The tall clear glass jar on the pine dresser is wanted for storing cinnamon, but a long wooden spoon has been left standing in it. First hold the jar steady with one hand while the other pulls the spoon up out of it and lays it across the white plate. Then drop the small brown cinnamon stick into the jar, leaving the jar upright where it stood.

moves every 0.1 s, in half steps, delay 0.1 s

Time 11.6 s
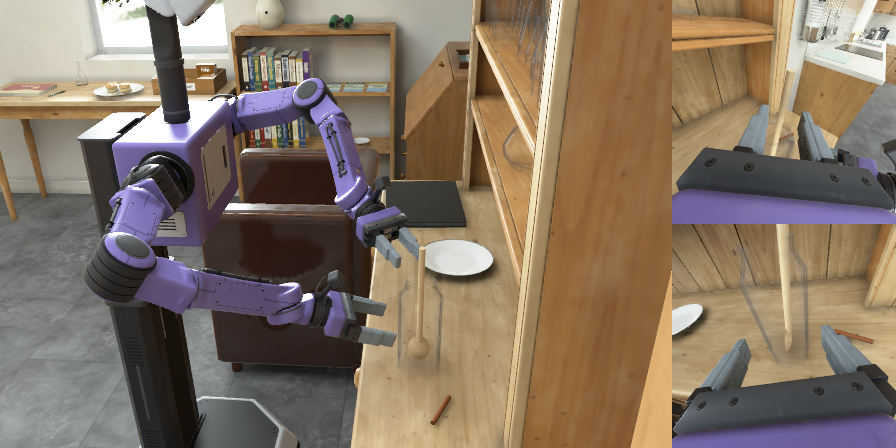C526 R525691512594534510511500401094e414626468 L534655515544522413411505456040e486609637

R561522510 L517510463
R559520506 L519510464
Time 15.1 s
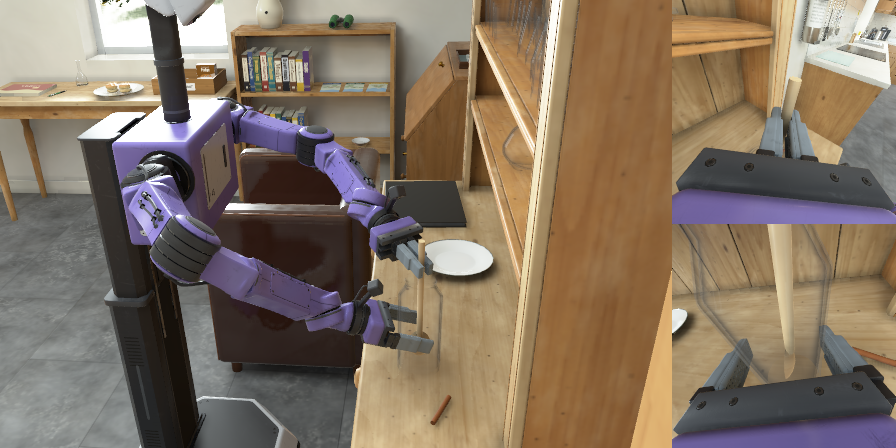C526 R541697514594534510511500401089e437623475 L539654505544522413410505456011e485636631

L500376500
L498368501
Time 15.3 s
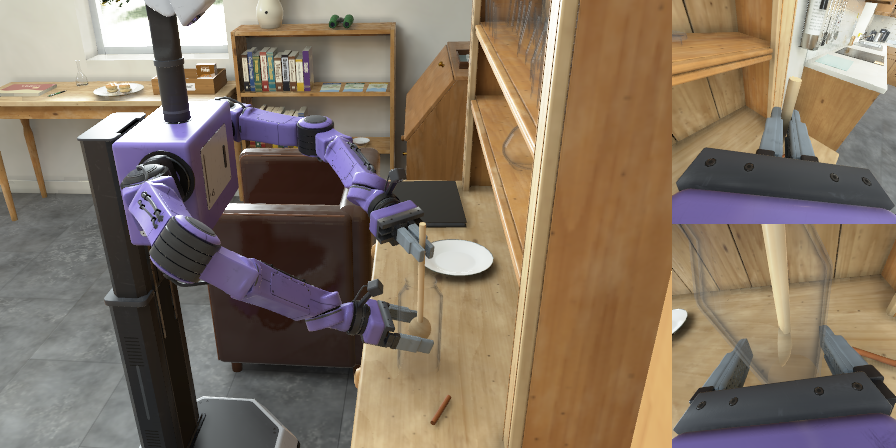C526 R541697514594534510511500401089e437623475 L539643505544522413411505456011e486629631

L498370501
L498366501
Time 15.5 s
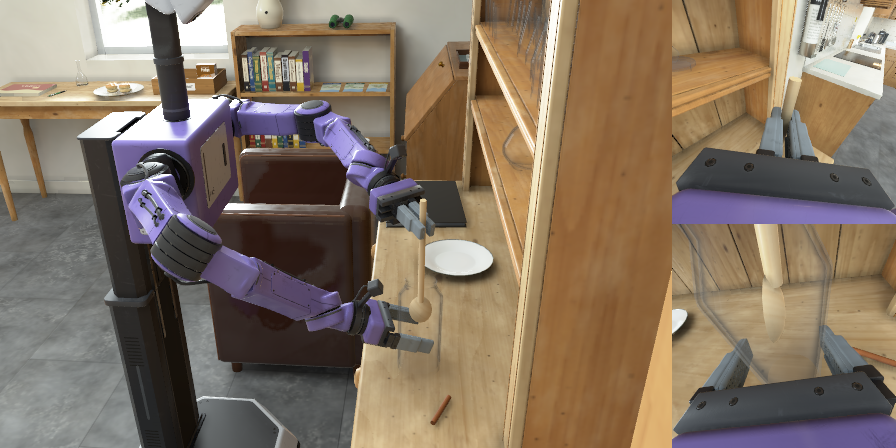C526 R542697514594534510511500401089e437622475 L539631505544522413411505456011e486620631

L500366500e476432488
L501368502
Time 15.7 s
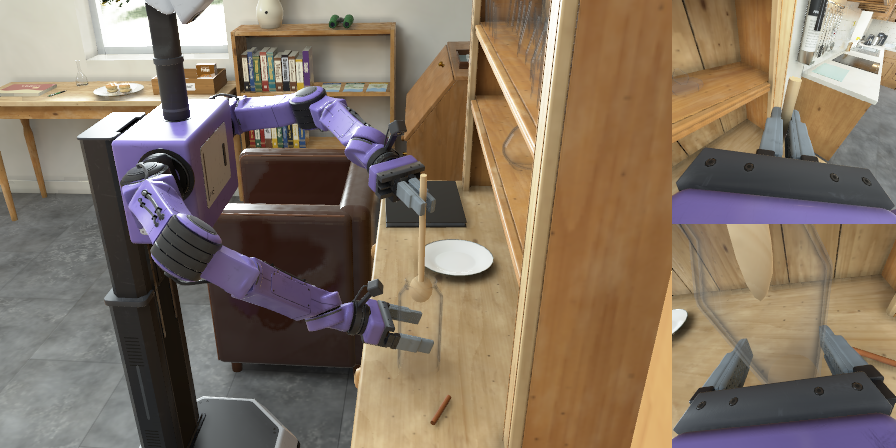C526 R542697514594534510511500401089e437622475 L539619505544522413411506456011e484611631

L505394516509502499500
L509428540518504494500
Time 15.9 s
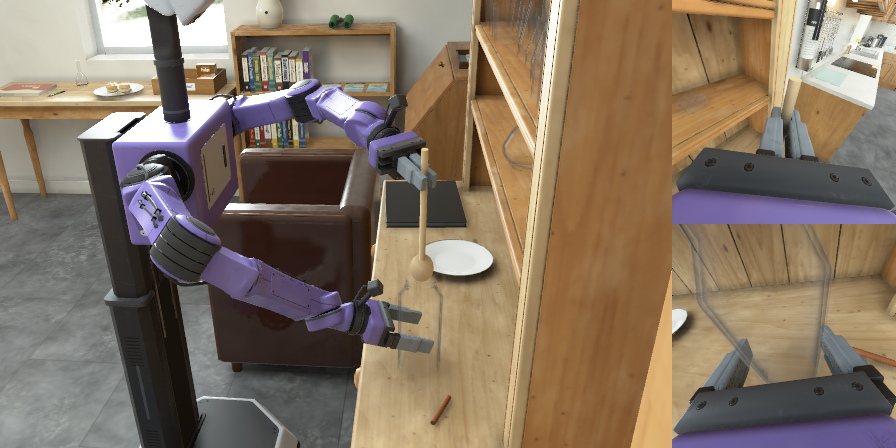C526 R541697514594534510511500401089e437623475 L539608505544523413411506456011e482606630

L518488566529506492500
L523546582535510490500
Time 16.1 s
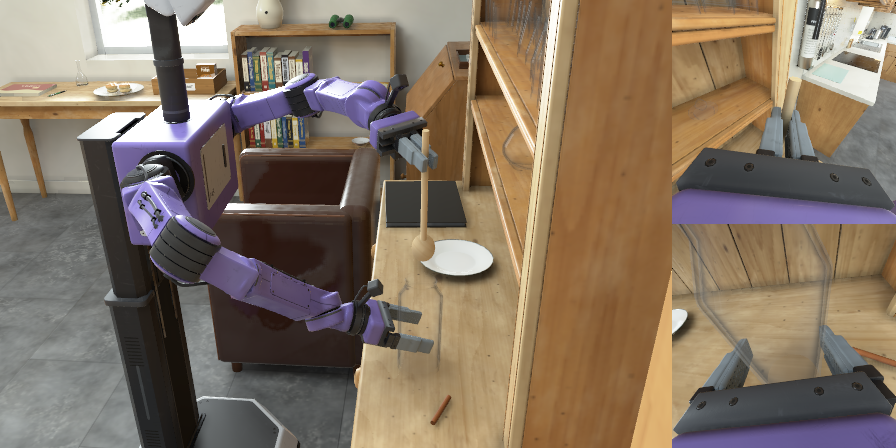C526 R541697514594534510511500401089e437623475 L540602509544528415410511457011e481603630

L527586592539510489500
L527602592542510489500
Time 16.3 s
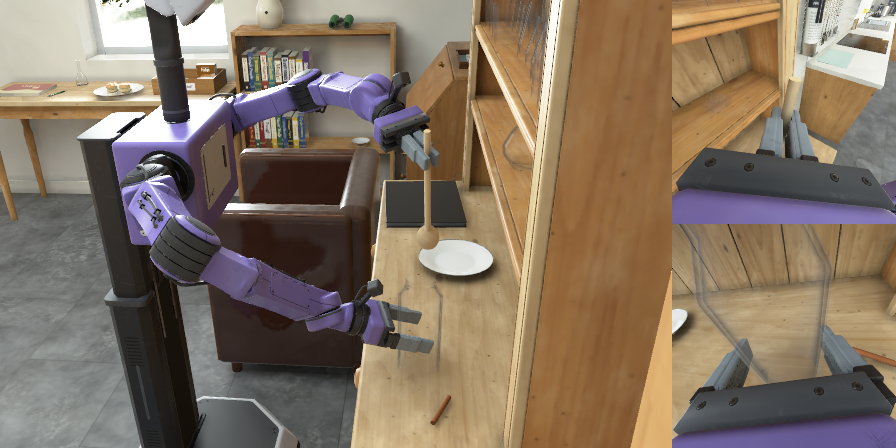C526 R541697514594534510511500401089e437623475 L542607517543535417410518461011e483601636

L526604593542510489500
L526604593543510491500
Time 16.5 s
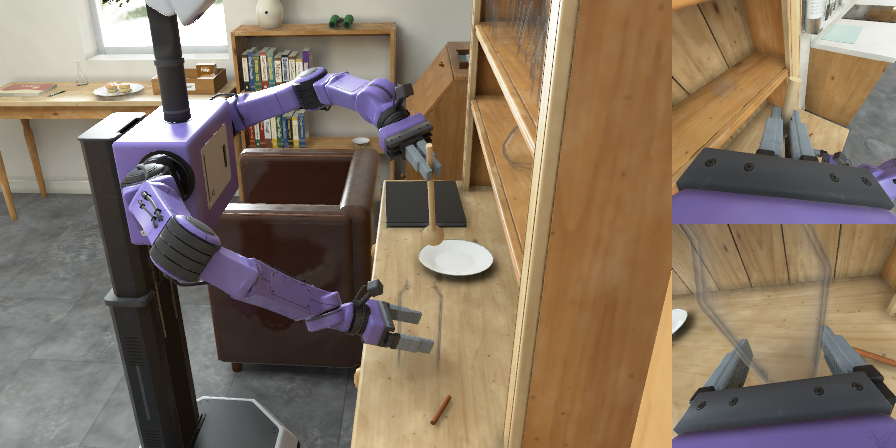C526 R541697514594534510511500401089e437623475 L545616525542544421409526467011e486602643

L527604594543510488500
L528604596543510488500
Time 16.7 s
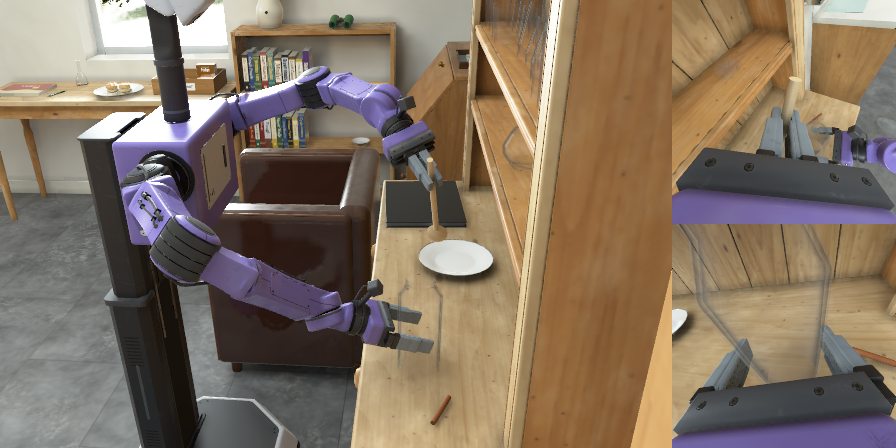C526 R541697514594534510511500401089e437623475 L547625533541553426409533474011e488603648

L528602596543510488500
L526602597543510491500
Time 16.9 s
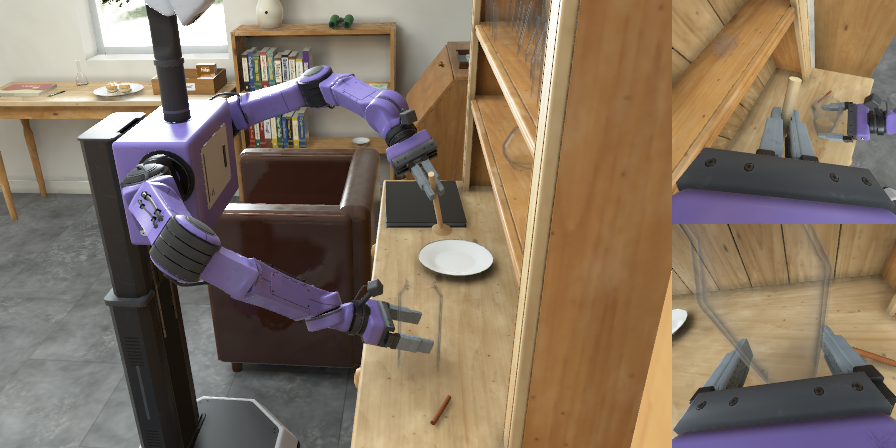C526 R541697514594534510511500401089e437623475 L550634542541561432410539481011e489603653

L526600597543508491500
L526600597542508489500
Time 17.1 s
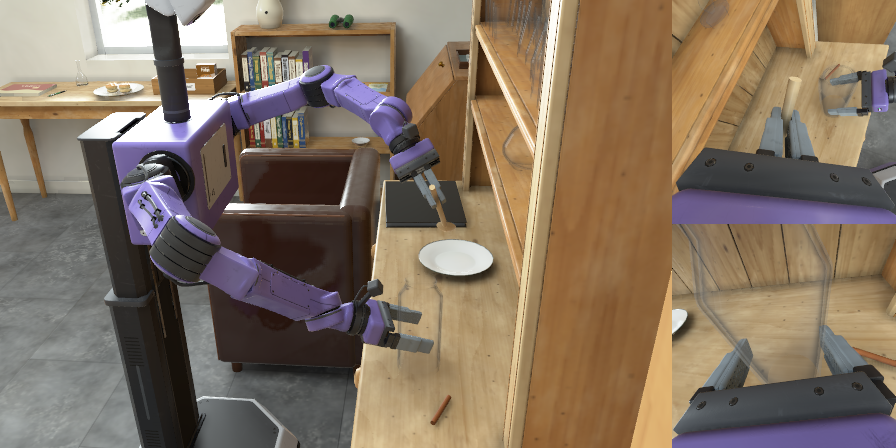C526 R541697514594534510511500401089e437623475 L552643551541568439411544490011e490604657

L528598596543508488500
L528598596543510488500
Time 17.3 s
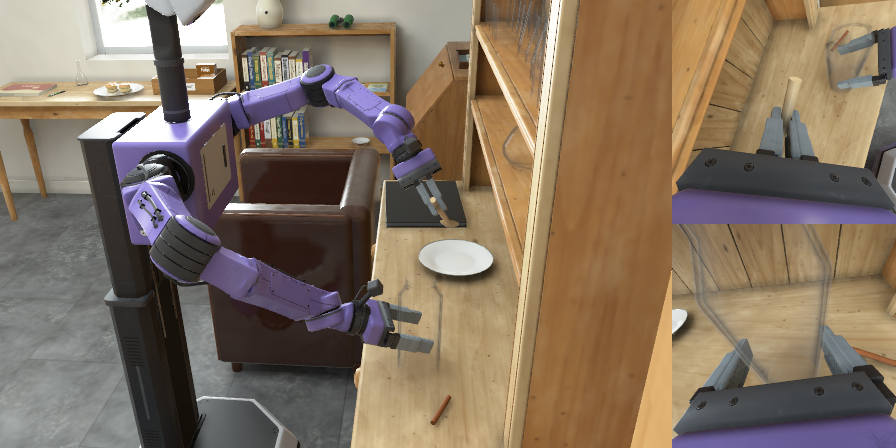C526 R541697514594534510511500401089e437623475 L555652559542574447412548498011e490605661

L527596594542510489500
L527598594542510489500
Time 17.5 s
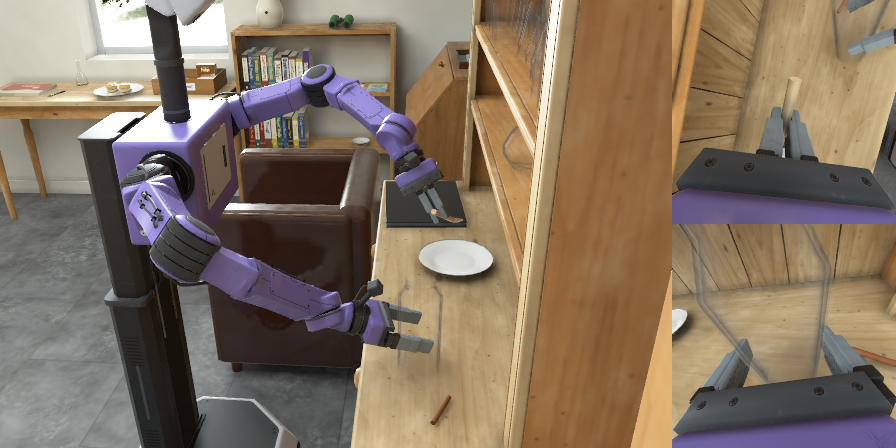C526 R541697514594534510511500401089e437623475 L557661568543579456414551507011e490605663

L526602587542508489500
L525608578542508489500
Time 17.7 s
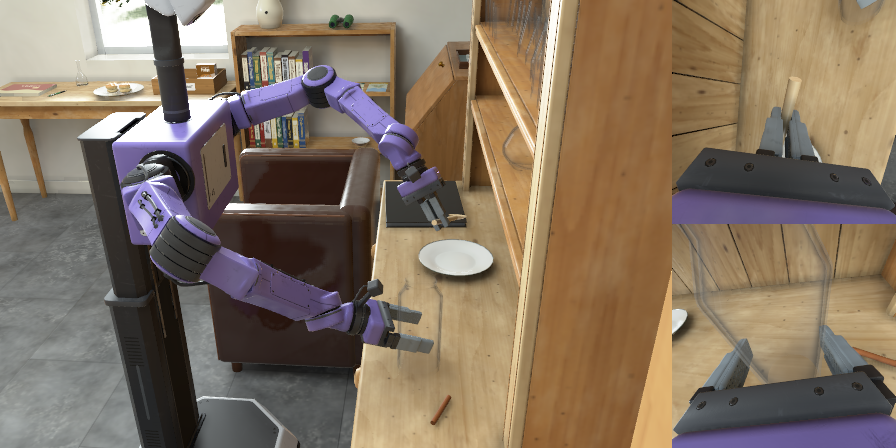C526 R541697514594534510511500401089e437623475 L560670577545583465416552517011e491606665

L520612565537508490500
L516616553535508490500
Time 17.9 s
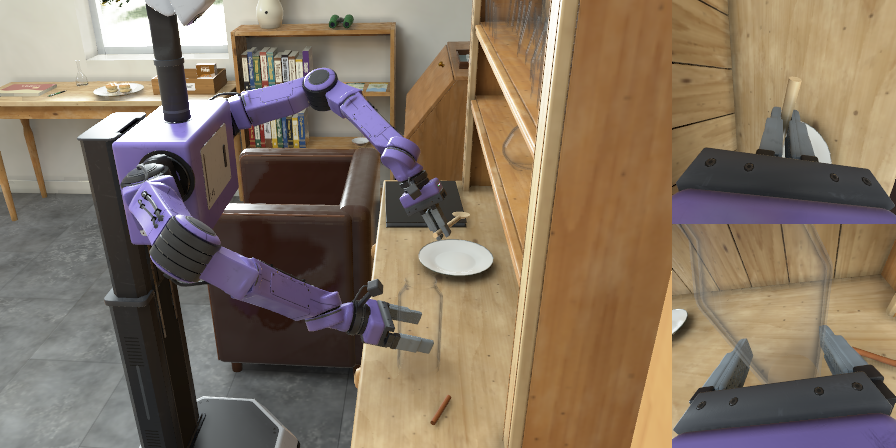C526 R541697514594534510511500401089e437623475 L562680584546585475419552526011e491608664

L510606537530506490500
L508588524524504492500
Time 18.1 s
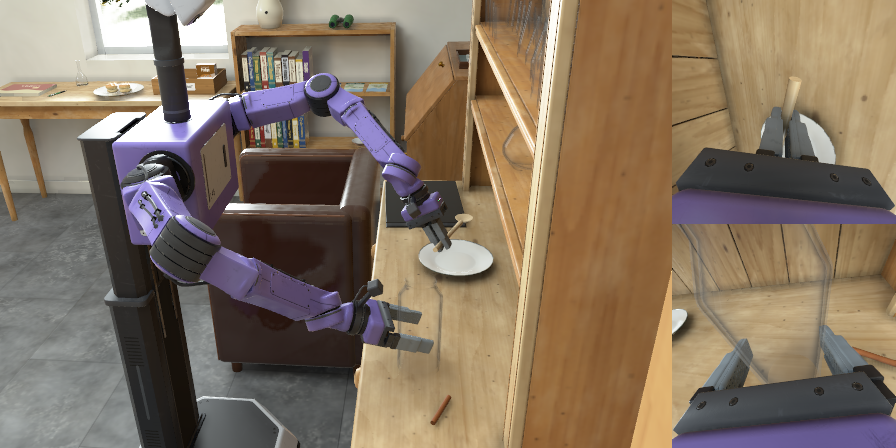C526 R541697514594534510511500401089e437623475 L563691588548586483421551533011e492611662

L504556512514502495500
L502528506
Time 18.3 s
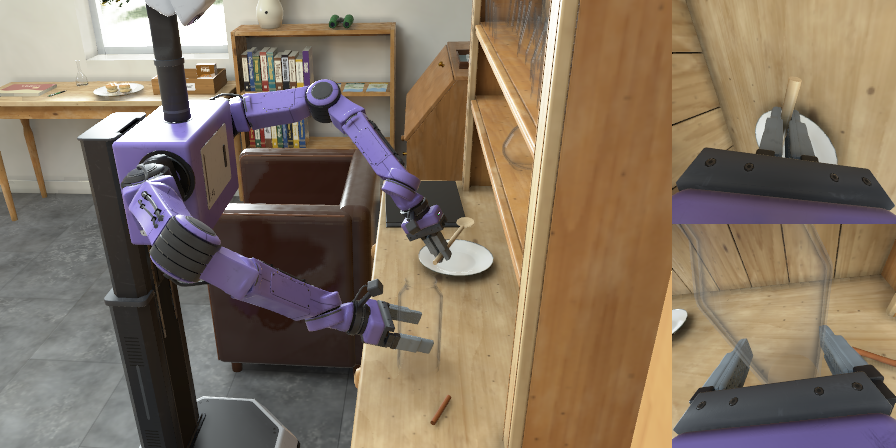C526 R541697514594534510511500401089e437623475 L564699590550586488422550538011e492614659

hold
hold
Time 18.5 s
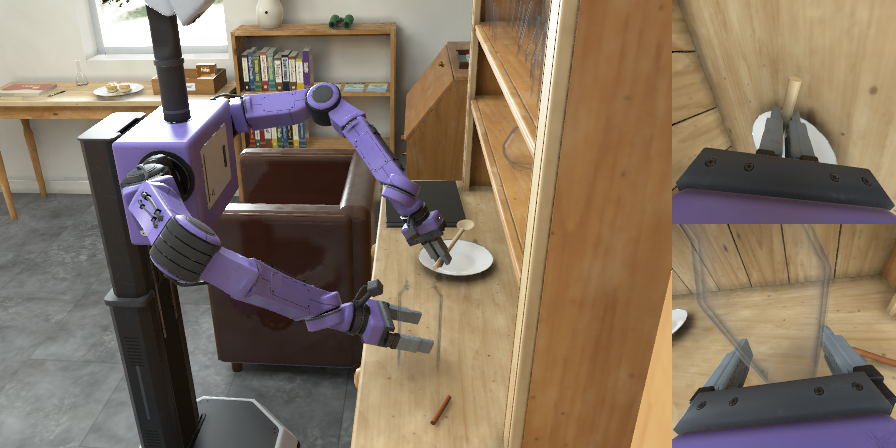C526 R541697514594534510511500401089e437623475 L564701590550586489423550539011e492616657

hold
L499516498
L498534497
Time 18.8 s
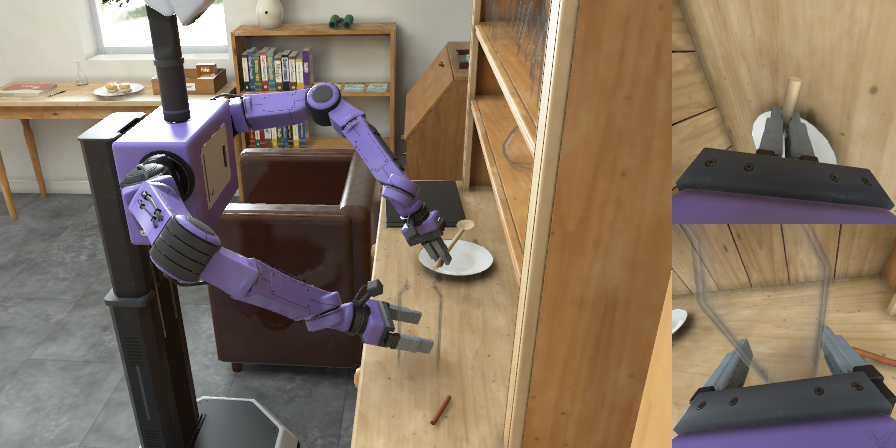C526 R541697514594534510511500401089e437623475 L564701590550586489423550539011e492616657

L496550495
L498550494502500499500
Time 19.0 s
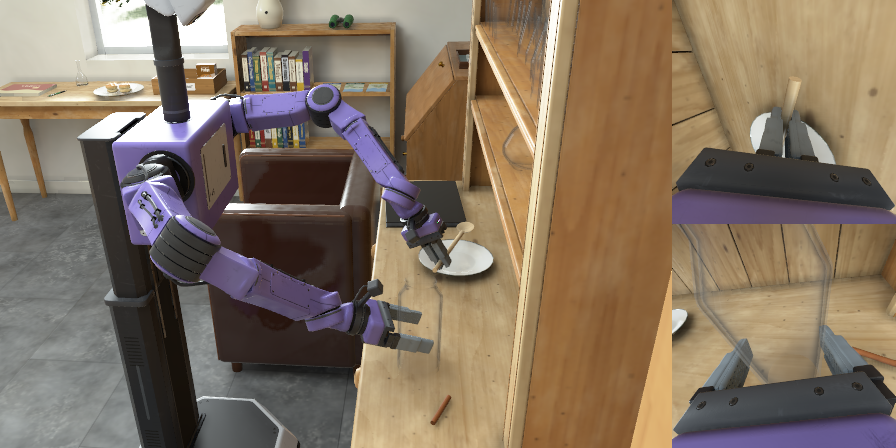C526 R541697514594534510511500401089e437623475 L564704590550586489423550539011e493618657

L499542496
L498530497500500500517
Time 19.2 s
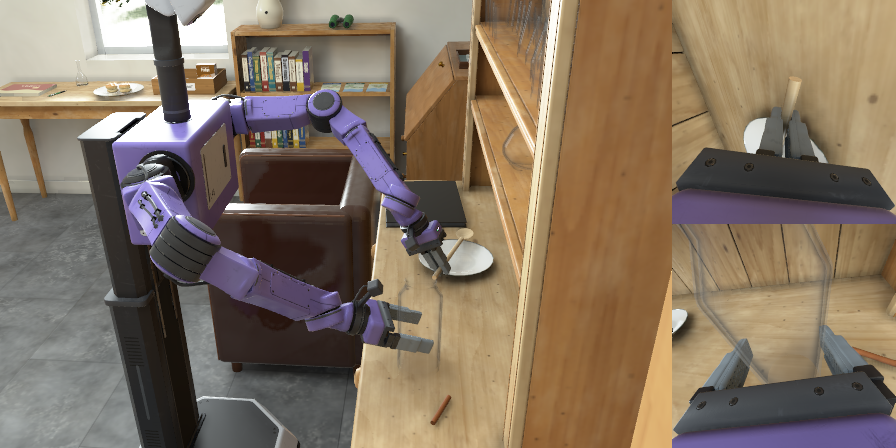C526 R541697514594534510511500401089e437623475 L564708590550586489423550539011e493621655

L500516500500500500500
hold
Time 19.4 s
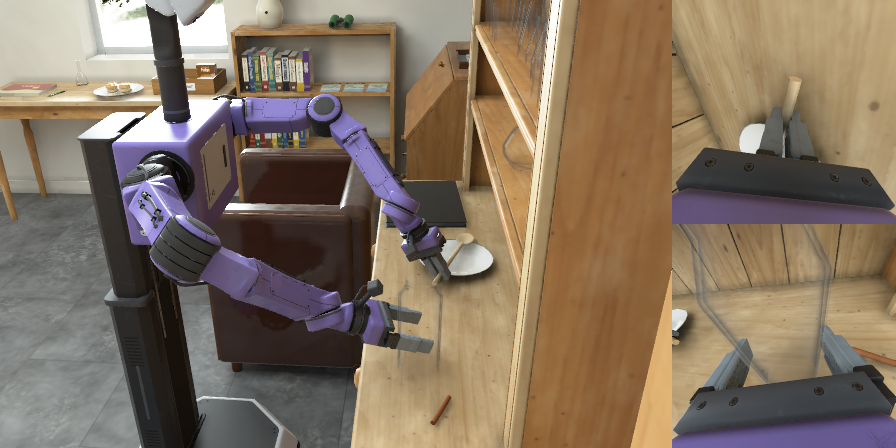C526 R541697514594534510511500401089e437623475 L564712589550586490423550539016e493623654

hold
hold
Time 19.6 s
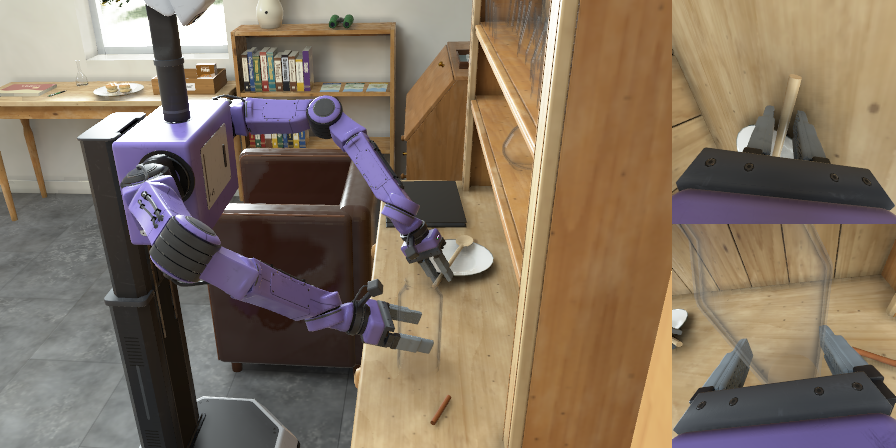C526 R541697514594534510511500401089e437623475 L564713589550586490423550539028e493624654

hold
R500500500500500500510 L487480502500500500503
R496498501 L475458506500500500509
